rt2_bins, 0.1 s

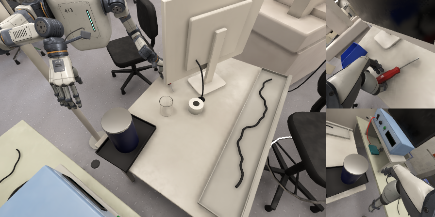R 522 1 309, 0 0 -100, 100 0 0, 96, tips 15 -12 123, 21 106 124, 4 106 125, -13 107 122, -28 104 102. L 216 400 21, 8 4 -100, 13 -99 -3, 34, tips 15 -22 125, 24 -72 125, 6 -72 125, -10 -40 66, -21 -39 60. Camera 993 237 779, -57 10 -81, 20 98 -3

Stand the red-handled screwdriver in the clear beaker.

0 128 128 128 128 128 128 0 128 128 128 128 128 128 128 128 128 128 128 128 128 128 128 128 128 127 128 128 126 177 129 124 127 128 130 128 128 129 128 128 128 128 128 128 127
